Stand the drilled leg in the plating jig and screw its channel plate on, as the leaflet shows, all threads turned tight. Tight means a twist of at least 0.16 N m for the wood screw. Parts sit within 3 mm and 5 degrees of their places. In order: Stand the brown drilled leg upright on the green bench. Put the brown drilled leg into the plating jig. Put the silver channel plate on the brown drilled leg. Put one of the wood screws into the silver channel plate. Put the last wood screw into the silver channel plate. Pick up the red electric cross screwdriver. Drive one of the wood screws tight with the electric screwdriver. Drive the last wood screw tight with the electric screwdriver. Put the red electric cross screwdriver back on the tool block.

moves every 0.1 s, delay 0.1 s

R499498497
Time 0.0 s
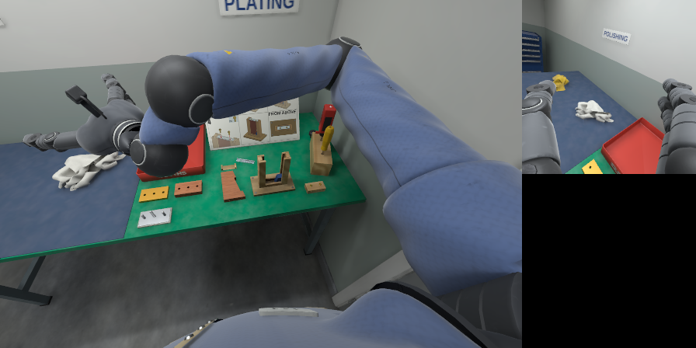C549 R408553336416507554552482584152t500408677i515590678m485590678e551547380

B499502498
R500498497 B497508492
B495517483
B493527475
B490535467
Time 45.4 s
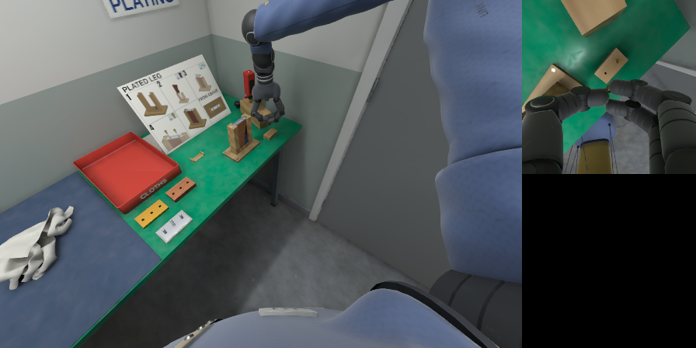C549 R510620433510599500599490509000t500489659i515509661m485506660e581492366

R494449495499483501500
R488455491499482501500
R481464486499482501500
R474472481499482501500
R466482475499482500500
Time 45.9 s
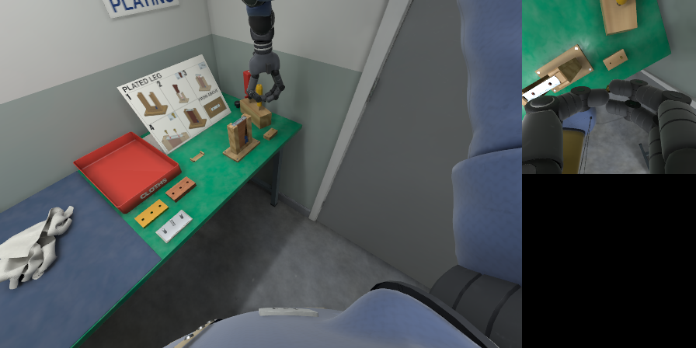C549 R505597429507600502591492540000t500489659i515509661m485506660e579477359

R460490471499482500500
R457496468499483501500
R458499468500483501500e480494499
R464508472500483501500
R471519478500483501500
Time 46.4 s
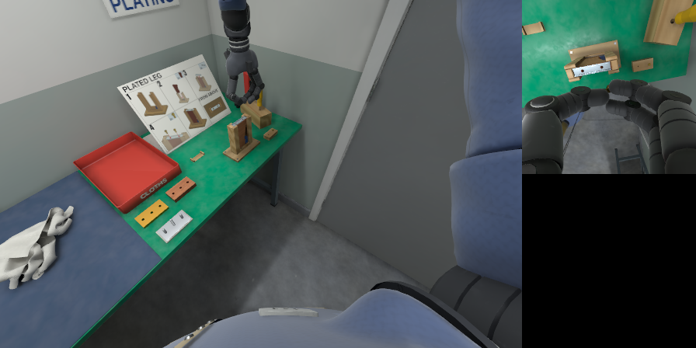C549 R484594414506600504574493567000t500489659i515509661m485506660e568472357

R484531488499486501500
R495533496500490501500
R500523498
R500507498500499501500
hold
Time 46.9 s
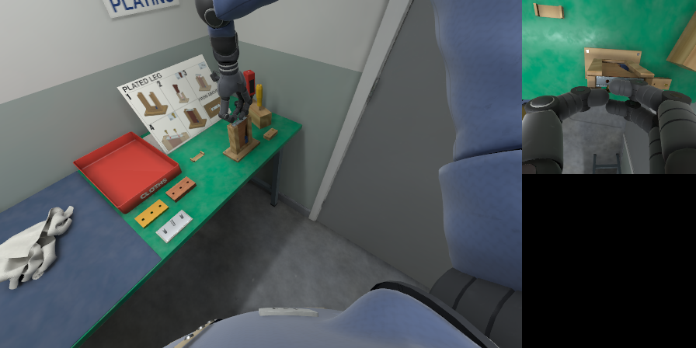C549 R479607410504600504560494580000t500489659i515509661m485506660e566478361

hold
R499503499
R499508499
R499509499
R499506499
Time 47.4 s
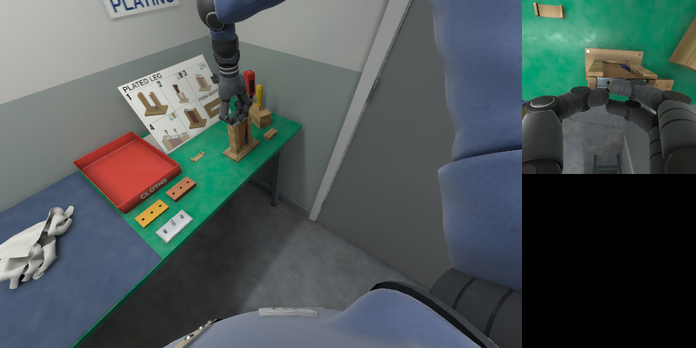C549 R479610410504600504560495580000t500489659i515509661m485506660e566480362

R499503499
R499502498
R499501498
hold
hold
Rt500501500i500498499
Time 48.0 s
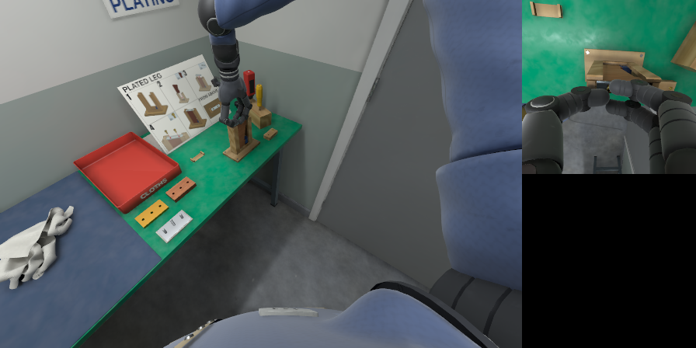C549 R478612410503600504560495580000t500489658i515510660m485506660e566481363

Rt500500501i500499500
Rt500498500i500502500m500502500
Rt500497500i500503500m500503500
Rt500495500i500504500m500505500
Rt500492500i500508500m500510500
Ri500509500m500510500
Ri500506500
Ri500502500
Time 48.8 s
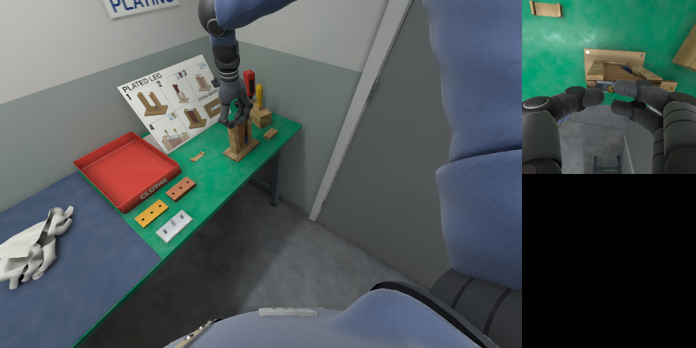C549 R478612410504600504560495580015t500481658i515519660m485517660e566481363

hold
R499495499
R499489499
R503484503500502500500
R511485509500507500500
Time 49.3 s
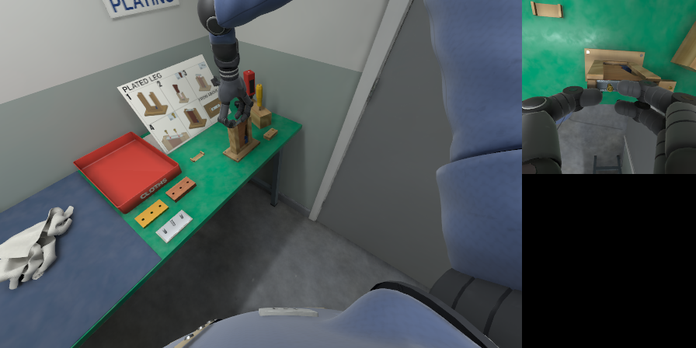C549 R478610410504600504560495580017t500480658i515520660m485519660e566480362

R519490515500512500500
R526495520500515499500e511504501
R529497523500517499500e511505502
R529498523500517499500
R529499523500517499500
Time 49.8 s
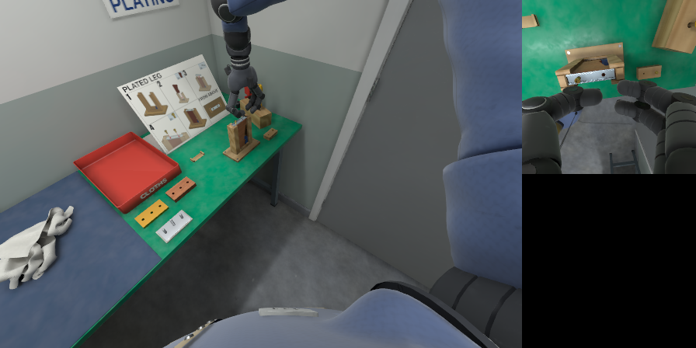C549 R489606419505600503576495565017t500480658i515520660m485519660e572480361

R529501523500518498500
R526505521501518498500
R523511518501517498500
R520519515501517499500
R516526512501517499500
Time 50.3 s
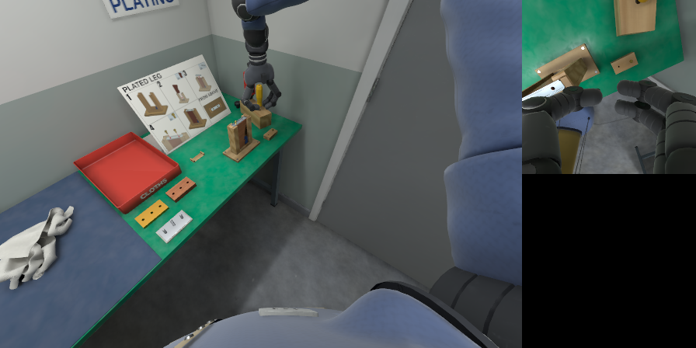C549 R505610431508600500593493535017t500480658i515520660m485519660e578487364

R514530511501518498500
R512533510501517498500
R512533510502517498500
R512533509502517498500
R511532508502515498500e495526510
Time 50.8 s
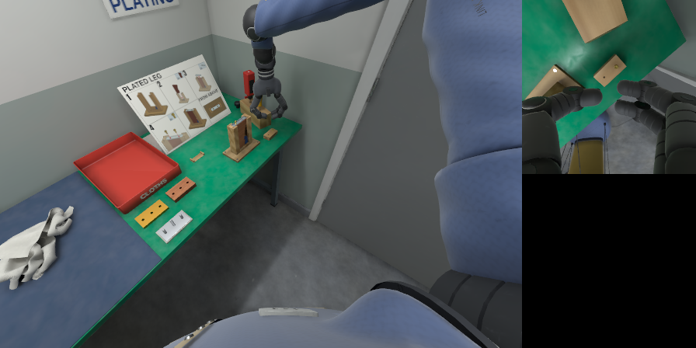C549 R512625437510599499599490506017t500480658i515520660m485519660e579498369

R508531506501512499500e496524508
R504523503501508500500
R502511500501503500500
hold
hold
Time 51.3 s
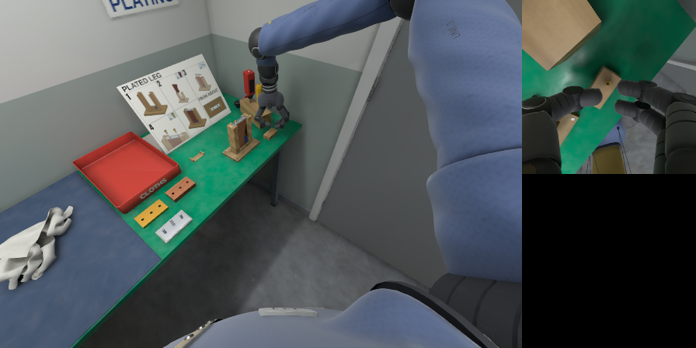C549 R516639440511599498599488487017t500480658i515520660m485519660e578507372

hold
R499503500t500501500i500498500m500499500
R500508500
R500510499i500499500
R500508499
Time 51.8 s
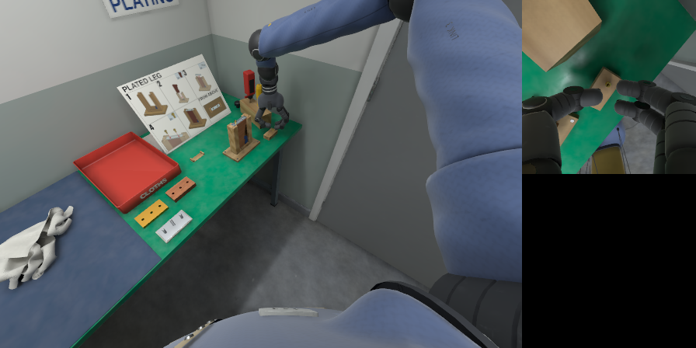C549 R516641440511599498599488488016t500480658i515518660m485518660e578508372

R499506499
R499505499
hold
hold
hold
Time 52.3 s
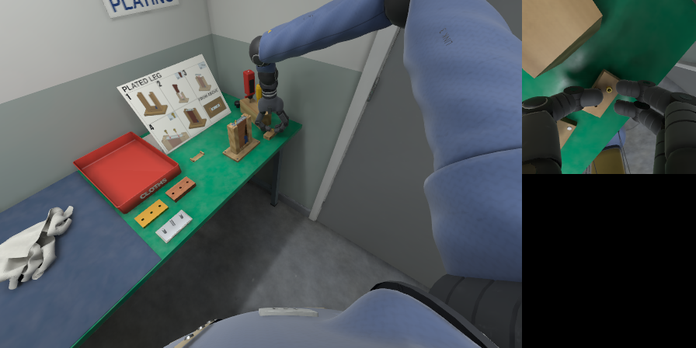C549 R516645440511599498599488488015t500481658i515518660m485518660e578510373

R499499498
hold
Rt500504500i500495500m500496500
hold
Rt500504500i500495500m500495500
Rt500504500i500495500m500495500
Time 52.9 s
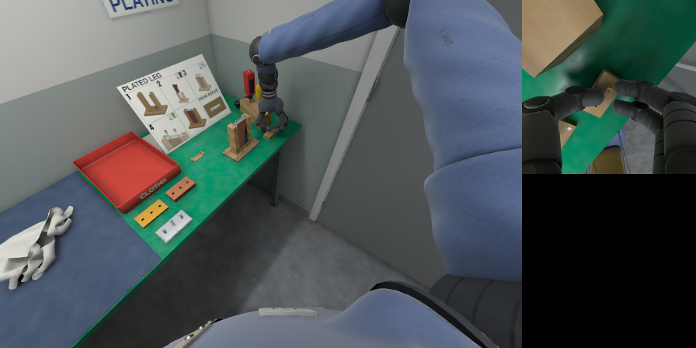C549 R516645440511599498599488488008t500484658i515514660m485515660e578511373

Ri500495500m500496500
Rt500503500i500495500m500495500
Rt500504500i500496500m500495500
Rt500504500i500499500
Rt500500499i500499499m500501500
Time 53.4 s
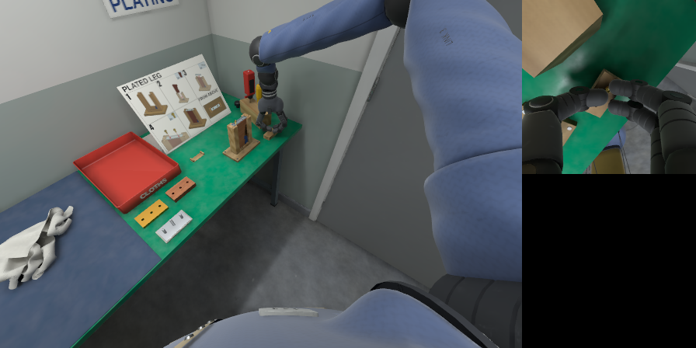C549 R516645440511599499599488488000t500488659i515509661m485508660e578511373

Rm500502500
Rt500501499i500496498m500500499
hold
R499497499m500498500
R499496499i500497499
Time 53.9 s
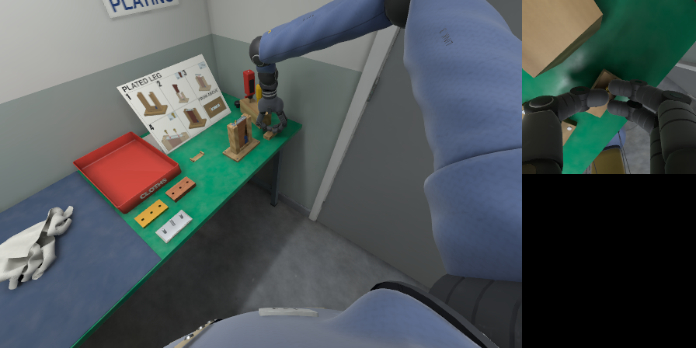C549 R516645440511599498599488488000t500488658i515508660m485508659e578511373

R500495499
R500494499
R499493499
R499492499
R499493499
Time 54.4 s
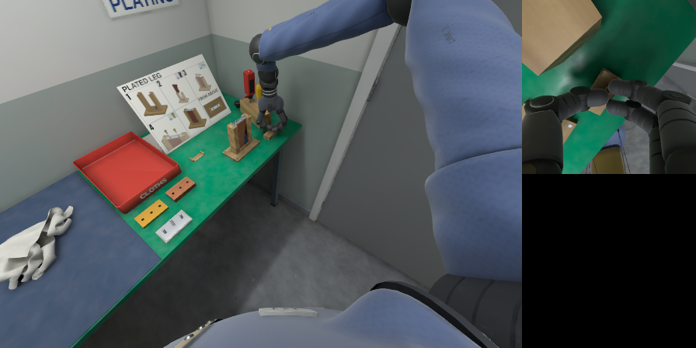C549 R516643440511599498599489488000t500488659i515508660m485507660e578509373

hold
hold
hold
R495481496500503500500
R490463492501507500500
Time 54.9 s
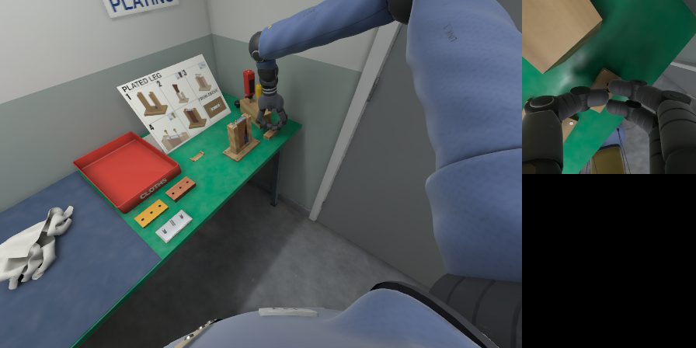C549 R515639439511599498598488486000t500488659i515508660m485507660e578508372

R484452489501511501500
R482453486501513502500
R477454484500514502500e495481494
R473458482500514501500
R467466479500514501500
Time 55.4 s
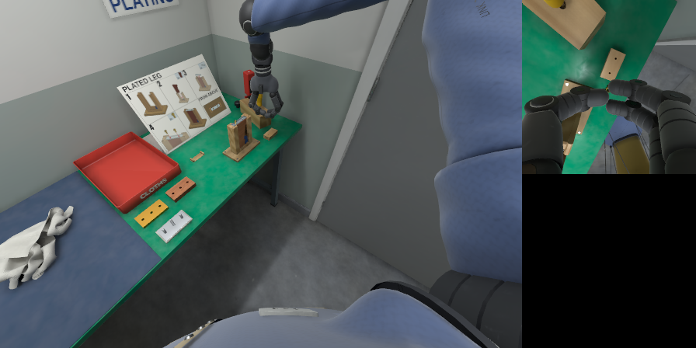C549 R505616433508600498593492464000t500488659i515508660m485507660e578496368

R463473475500514502500e482481495
R460479473500514502500e479481495
R459482472500513502500
R466494476499511501500
R475501482499508501500
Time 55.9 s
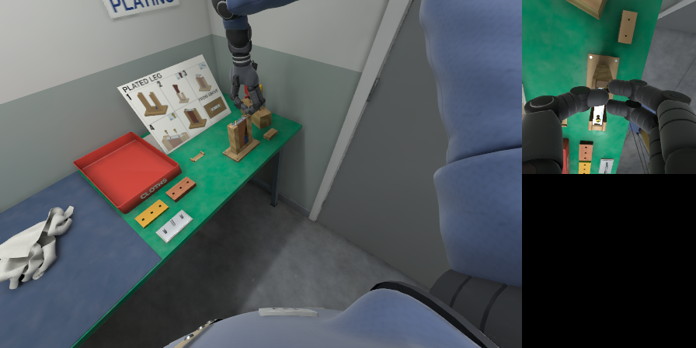C549 R485606420506600498582494443000t500488659i515508660m485507660e570489367

R486503490499505501500
hold
R499498498
hold
hold
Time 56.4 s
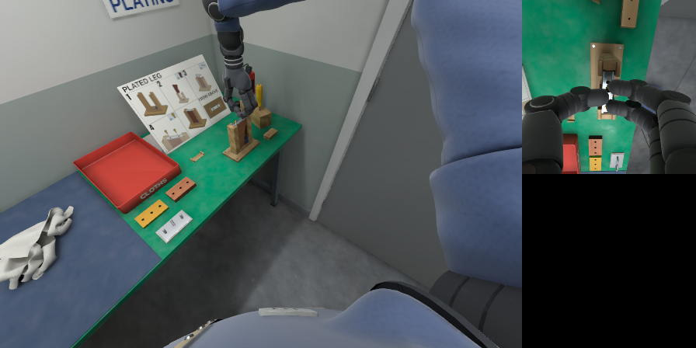C549 R482607417505600496579494439000t500488659i515508660m485507660e569491367

hold
R499504499
R499508498
R499509498
R499506499
R499504499
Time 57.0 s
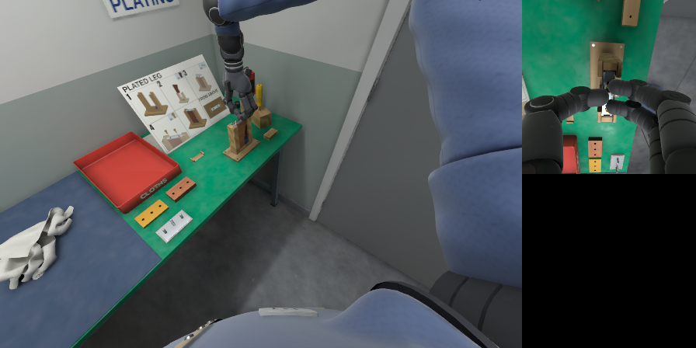C549 R482610417504600496579494439000t500488659i515508660m485507660e569492368

R499503499
hold
R500503499
hold
hold
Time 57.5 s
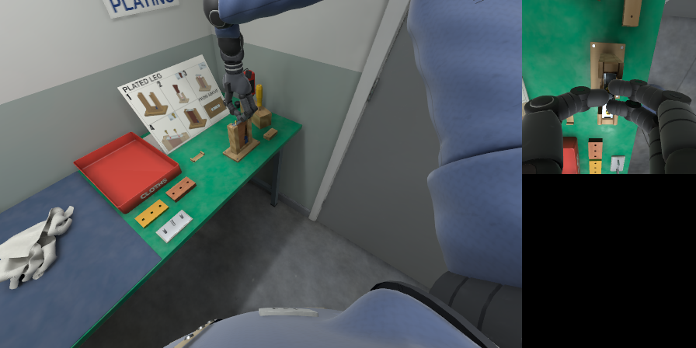C549 R482611418505600497579494439000t500489658i515509660m485507660e569493369

hold
R498499498
R498495499
R498492499
R499490499
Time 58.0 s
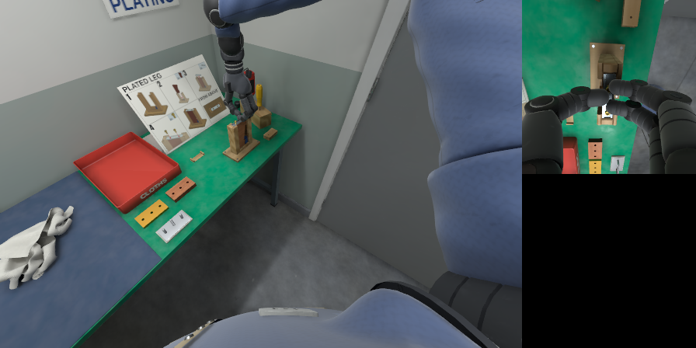C549 R482610418504600496579494439000t500489659i515509660m485507660e569492368

R499492498501500500500
hold
R499498499
hold
R500499499
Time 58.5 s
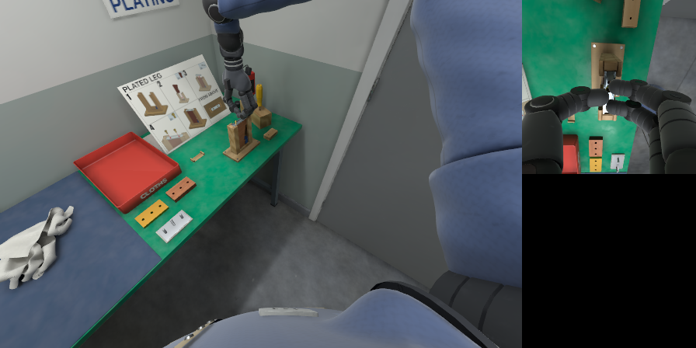C549 R482608418504600497579495439000t500488659i515509660m485507660e569492368

R501502499
R501505499
R501506499
R500504498
R499503498
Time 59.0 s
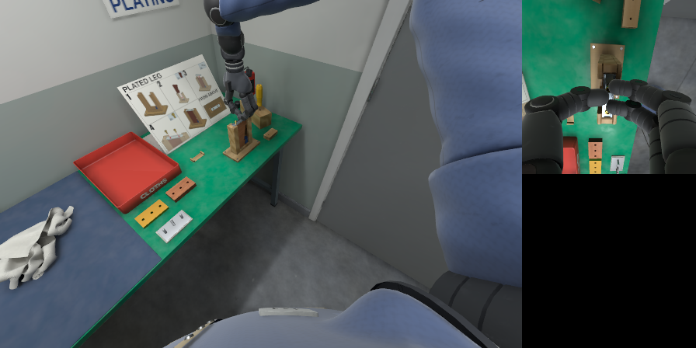C549 R482611418504600497579495439000t500488659i515509660m485507660e570493368

R499503498
R499502499
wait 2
Rt500501500i500498500
Rt500500501i500499500
Rt500498500i500501500m500502500
Rt500497500i500503500m500503500
Rt500495500i500505500m500505500
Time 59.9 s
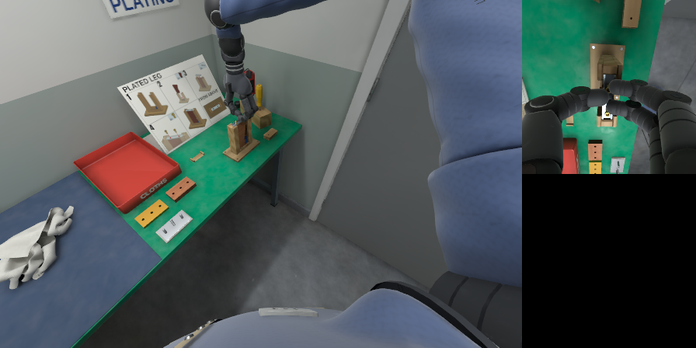C549 R482612418504600497579495439000t500488658i515509660m485507660e570494369

Rt500491500i500510500m500510500
Rt500493500i500510500m500510500
Rt500496500i500506500
hold
hold
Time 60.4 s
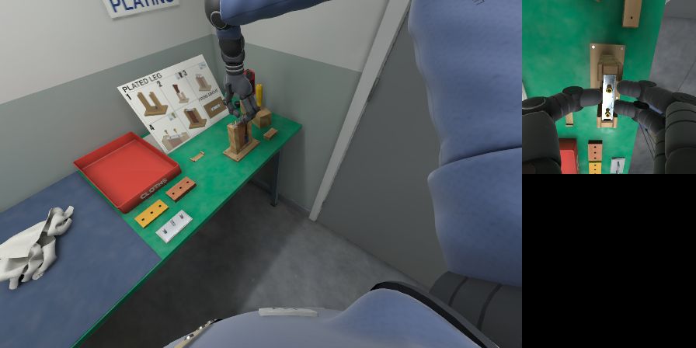C549 R482612418504600497579495439018t500479658i515520660m485519660e570494369

R499495499
R499489499e498494498
R499478499e497487495
R499467499e493475489
R500469499e492473487
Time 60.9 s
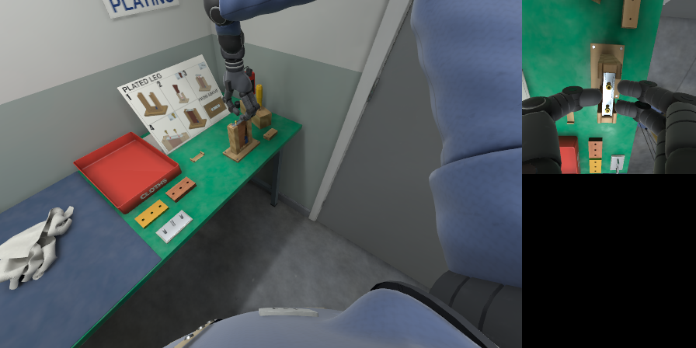C549 R482608418504600497579495439018t500479658i515520660m485519660e569491367

R499483498e494485493
R500496499
hold
hold
hold
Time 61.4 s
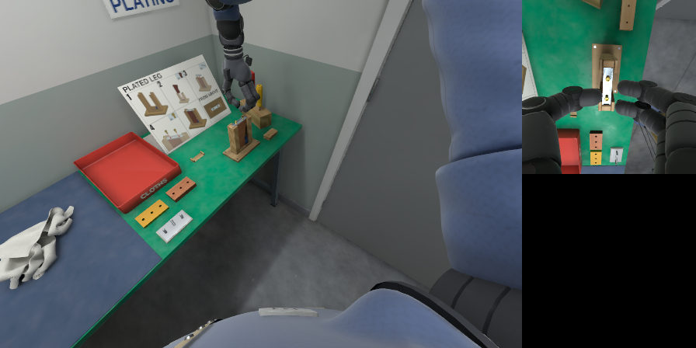C549 R482601418504600497579495439018t500479658i515520660m485519660e568483363

hold
R499497498
hold
hold
hold
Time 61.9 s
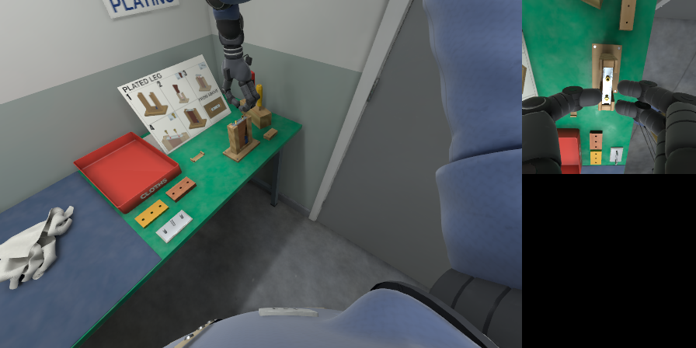C549 R482600418504600497579495439018t500479658i515520660m485519660e568482363

Rt500497503i500502503m500503503
Rt500483514i500517513m500518514
Rt500460521i500543520m500543521
Rt500443515i500557515m500557515
Rt500450504i500551504m500551504
Rt500469498
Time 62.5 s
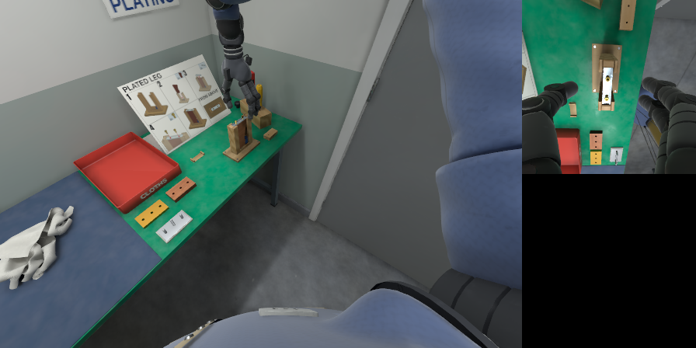C549 R482600418504600497579495439116t500431680i515569681m485569681e568482363

Rt500485497i500514497m500514497
hold
Rt500497499
R499487501501504501500t500508500i500491500m500492500
R500466505503510502500t500512500i500487500m500488500
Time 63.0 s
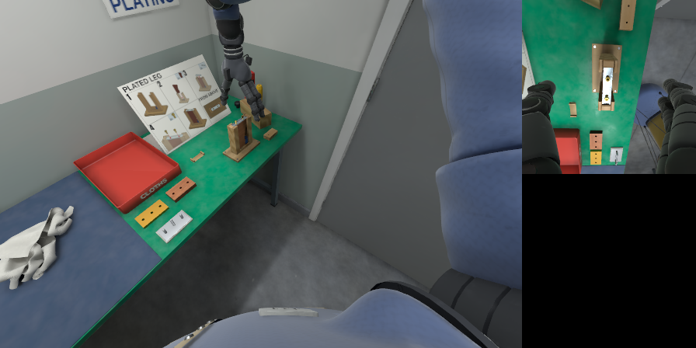C549 R482600418504600497579495439152t500408677i515590678m485590678e568482363

R502449507504514502500t500511500i500488500m500489500e507480488
R502443508504516502500t500509499i500489499m500490499e501467480
R501444508504516503500t500507500i500489500m500489500e499468480
R501445509504516503500t500506500i500488500m500489500e502477484
R502446510503516503500t500506500i500488500m500488500e503481486
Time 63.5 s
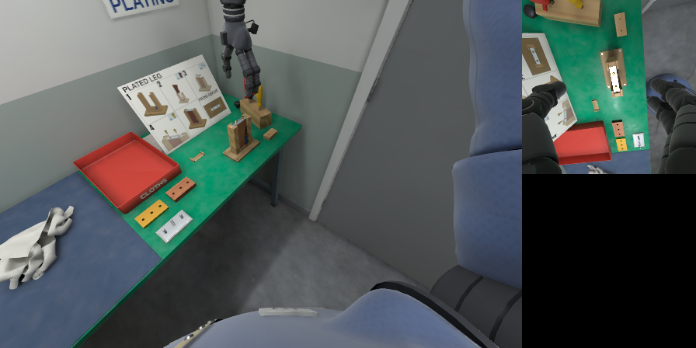C549 R484571424499600505557504418120t500426677i515568678m485569678e572467354

R502446510503516504500t500507500i500488500m500489500e498474481
R501445509503516504500t500508500i500488500m500489500e496473480
R501444507503516504500t500508500i500488500m500488500e497480484
R501444508503516504500t500509500i500488500m500488500e497484486
R502447509503516504500t500509500i500488500m500488500e492479482
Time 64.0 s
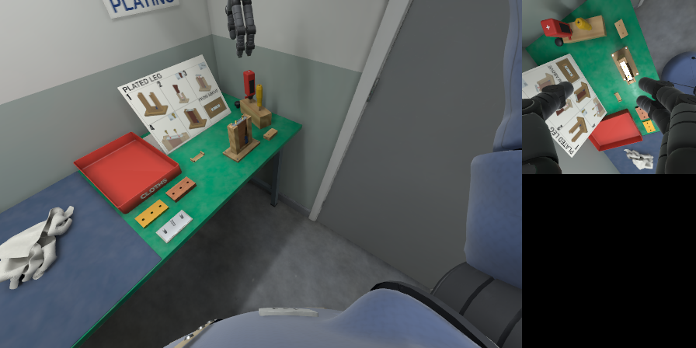C549 R484545429494599510533511406093t500436677i515551678m485553678e572457346

R502446510503516504500t500510500i500489500m500488500e490478481
R502445510503516505500t500509500i500495500m500495500e490484486
R503451515503517505500t500509500i500496500m500495500e490491492
R505460525503517506500t500511500m500497500e484492493
R506474535502517506500t500507500i500499500m500499500e482500501
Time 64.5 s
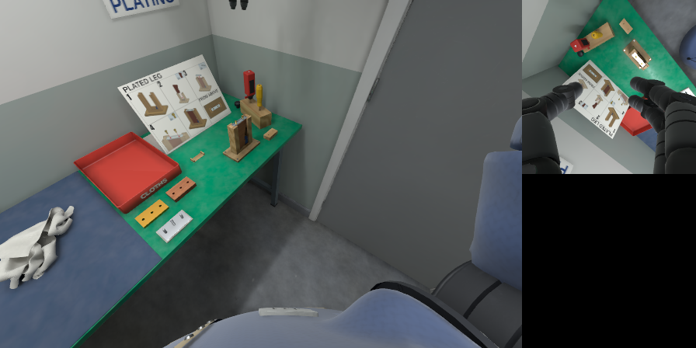C549 R486517438489598518499518402065t500452677i515539678m485541678e566446336

R508488543502517506500t500502499i500497499m500496499e484512513
R508505545502517506500t500503500i500499500m500498500
R508521541503517507500t500503500i500499500
R507534530503517507500t500504500i500499500m500499500
R505544520502516508500t500501500i500499500
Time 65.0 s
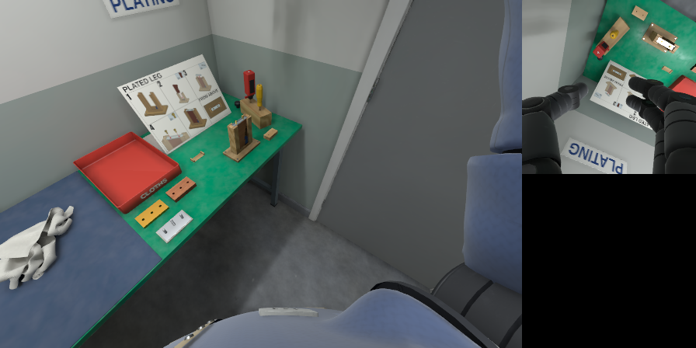C549 R491520458484596524469518407058t500458677i515538678m485538678e563452342

R503550513502516508500t500502500i500501500m500501500
R502553512502515508500m500501500
R501553511501515508500
R501554511501515508500
R501553512501515508500
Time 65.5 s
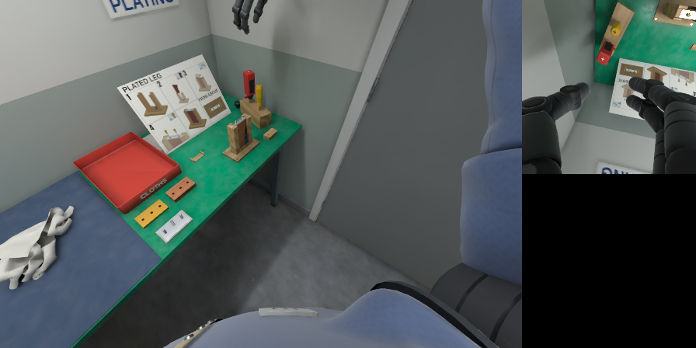C549 R492550467479593531439513422056t500460677i515538678m485538678e581473356

R502552511501515509500
R502552511500514509500
R503552511500514509500e519540515
R501549511500512508500e514536513
R499542510501509506500e508532512
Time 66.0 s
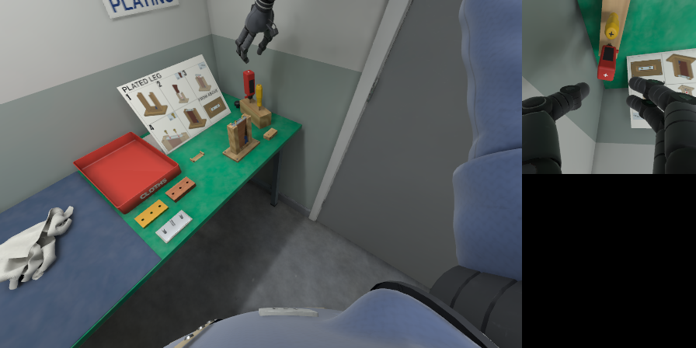C549 R493577474475589537420502440056t500460677i515538678m485539678e591492363

R496528506501505504500
R497512502
hold
hold
hold
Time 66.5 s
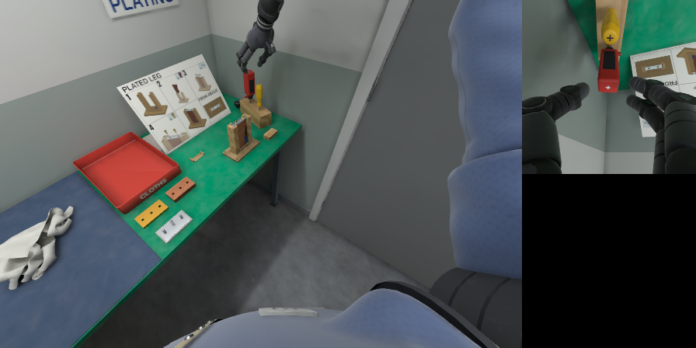C549 R493585476473588539417500444056t500460677i515538678m485539678e592497365

R497509503
R495518507
R493523508
R493520507
R494518506
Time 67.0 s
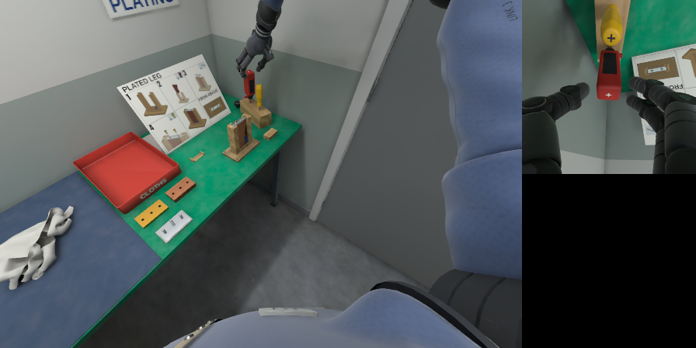C549 R491593480473588539417500444056t500460677i515538678m485539678e589503368

R494516506
R495515506e489511506
R496512505
R497507502
hold
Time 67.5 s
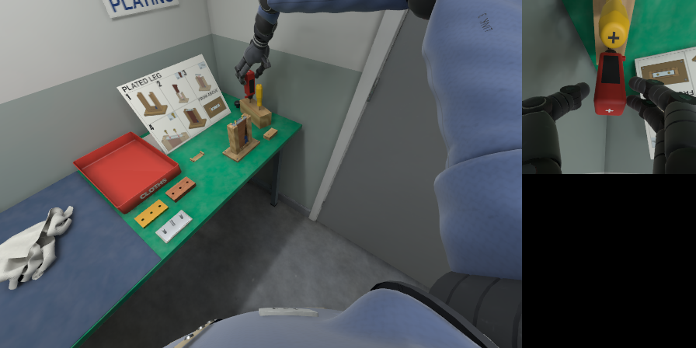C549 R489601483473588539417500444056t500460677i515538678m485539678e586506370

hold
hold
Rt500509500i500492500m500492500
Rt500512500i500488500m500488500
Rt500512500i500489500m500488500
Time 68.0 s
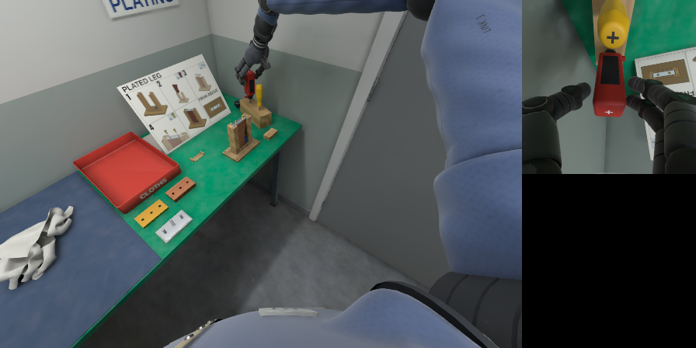C549 R489601483473588539417500444043t500467677i515533678m485533678e585507370

Rt500502499i500499500m500499500
Rt500509497i500495498m500495498
Rt500517493i500489496m500488496
Rt500521492i500485495m500484495
Rt500520493
R499493499t500520494i500484496m500484496
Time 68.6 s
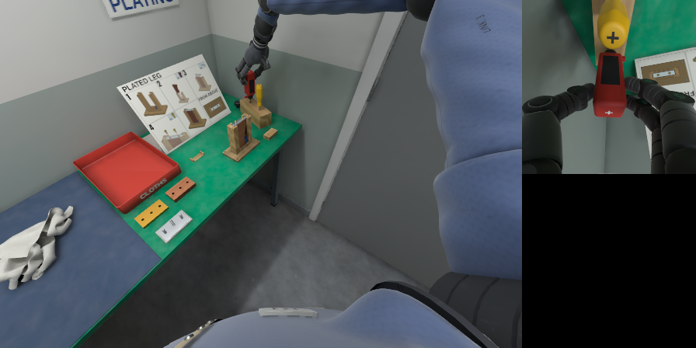C549 R488601483473588539417500444036t500471676i515530677m485530678e586507370

R499486498
R499476498
R499468498t500520493
R499462498
R499461498
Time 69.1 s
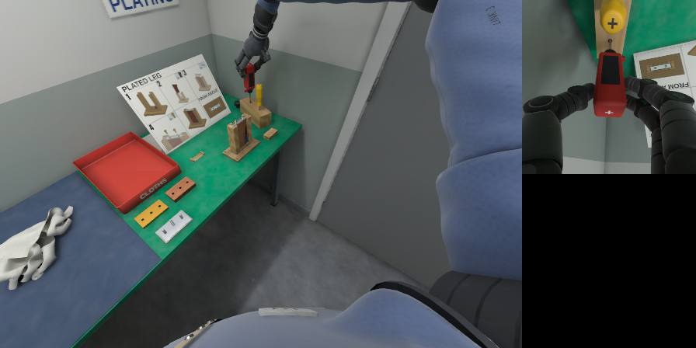C549 R488592483473588539417500444036t500471676i515530678m485530678e585503369

R499463495e494483495
R497465487
R496470474500499499500
R495476460
R493480451500499500500e521487489
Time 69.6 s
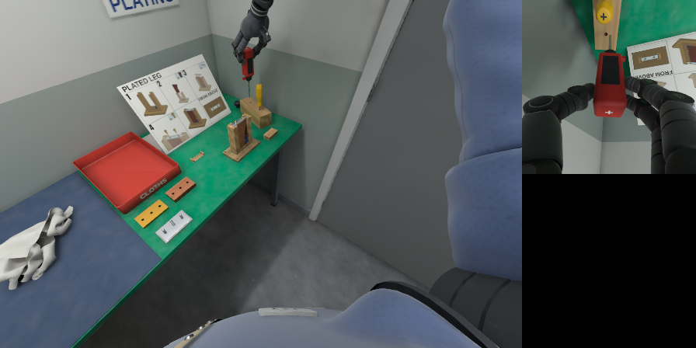C549 R488575476474588539418500443036t500471676i515530678m485530678e587493365

R492482447500498501500e522487488
R492482448
R492482448
R491481448499498500500
R491482448e512488489
